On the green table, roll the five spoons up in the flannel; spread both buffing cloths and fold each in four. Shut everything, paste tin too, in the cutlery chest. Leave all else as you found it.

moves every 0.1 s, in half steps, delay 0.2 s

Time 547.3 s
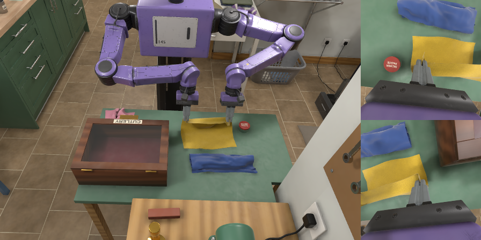C547 R513711443500594467400500499002e429662465 L562713445500595467400500500002e628642511

R506530458521500499500e519514504 L507528467521500499500
R506534458521500499500e522514505 L507530467522500500500
R508536460521500499500e525514506 L508532469522500500500
R508540464521500499500 L509534470522500500500
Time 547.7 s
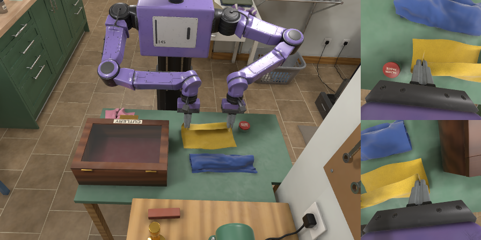C547 R514715437499598478400499500002e432664466 L563717440500598478400500500002e626644504

R506544468521500499500 L507538474521500499500
R506544472521500499500 L508540479521502499500
R506544475519500500500 L507540481519502500500e476524466
R504542481517500501500 L506536487517500501500
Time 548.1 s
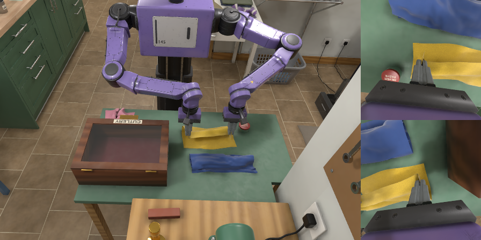C547 R515722431500599490400500500002e437666467 L564723435500600490400500500002e622646497

R503536486514500500500 L505532490514500500500
R504528491512500500500 L505524492511500498500
R501518494 L502516496
hold
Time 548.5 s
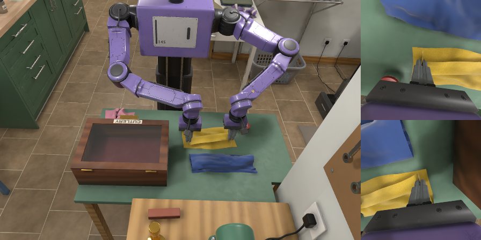C547 R516728429500600499400500500002e441667467 L565728433500600499400500500002e619649493

hold
hold
hold
L501500497
R501500497 L501500494
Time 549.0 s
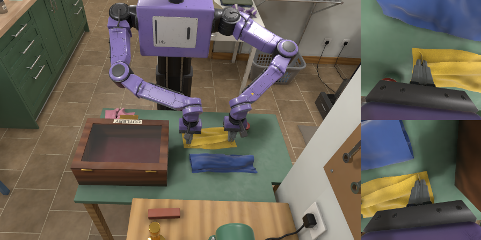C547 R516729428500600500400500500002e442667468 L565729433501600500400501500002e619649493

R501500494 L501500487501500502500
R502502492 L502500485
R501502490e507504503 L502500480
R501502490 L503500479
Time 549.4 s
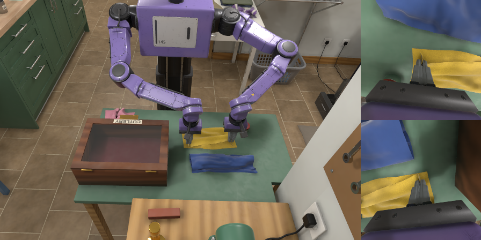C547 R516729428500600500400500500002e443667468 L565729432500600501400500500002e618649492

R501502490 L503500479
R502500492 L503500482
R500502493 L502500485
R501500494 L502500489
